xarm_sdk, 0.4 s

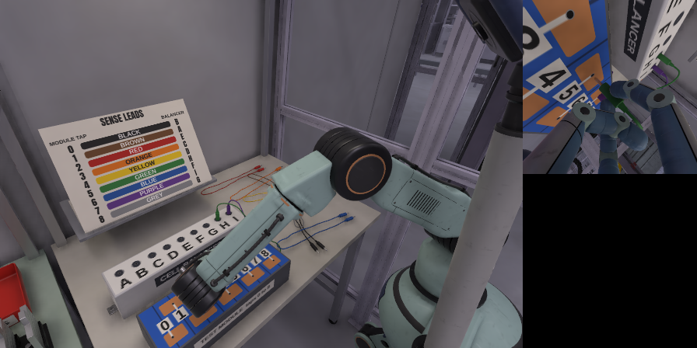R 384 376 131, 52 -58 -63, 45 -44 78, 18, tips 0 28 101, 12 2 145, -11 4 145. Base. Camera -48 664 742, 60 -59 -54, -68 -73 3
arm.set_servo_cartesian([384.0, 376.0, 130.8, 129.0, 1.6, 43.4])
arm.set_gripper_position(110)
arm.move_thumb(0.0, 27.7, 100.5)
arm.move_index(11.8, 2.1, 145.3)
arm.move_middle(-11.4, 3.6, 144.7)
base.move(0.0, 0.0, 0.0)

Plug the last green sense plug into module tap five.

arm.set_servo_cartesian([384.0, 375.8, 120.3, 128.9, 1.6, 43.4])
arm.set_gripper_position(21)
arm.move_thumb(0.0, 27.6, 100.6)
arm.move_index(-0.3, 2.2, 140.2)
arm.move_middle(0.4, 1.5, 139.6)
